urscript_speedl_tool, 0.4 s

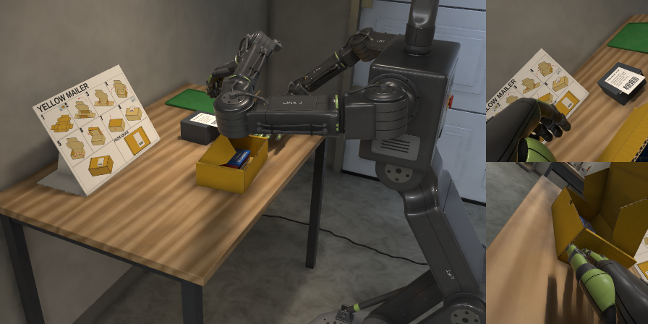R 125 852 1676, -15 97 -18, -64 -23 -73, 30, tips 56 104 74, 27 143 97, 5 154 101, -18 145 98, -40 122 85. L -37 580 1456, -9 99 8, 76 12 -64, 62, tips 15 -8 124, 21 -85 125, 4 -85 125, -13 -86 122, -27 -88 109. Base. Camera 1655, 1 48 88, 100 -1 0

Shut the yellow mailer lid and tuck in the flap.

speedl(in_tool([0.057, 0.055, 0.012, 0.00, -0.03, 0.12]), a=5) # right
rq_move(175) # right
set_thumb([0.000, 0.000, 0.000]) # right
set_index([0.000, 0.000, 0.000]) # right
set_middle([0.000, 0.001, -0.007]) # right
set_ring([0.000, 0.000, 0.000]) # right
set_little([0.000, 0.000, 0.000]) # right
speedl(in_tool([0.000, 0.000, 0.000, 0.00, 0.00, 0.00]), a=5) # left
rq_move(90) # left
set_thumb([0.000, 0.000, 0.000]) # left
set_index([0.000, 0.000, 0.000]) # left
set_middle([0.000, 0.000, 0.000]) # left
set_ring([0.000, 0.000, 0.000]) # left
set_little([0.000, 0.000, 0.000]) # left
set_base([0.000, 0.000, 0.000])
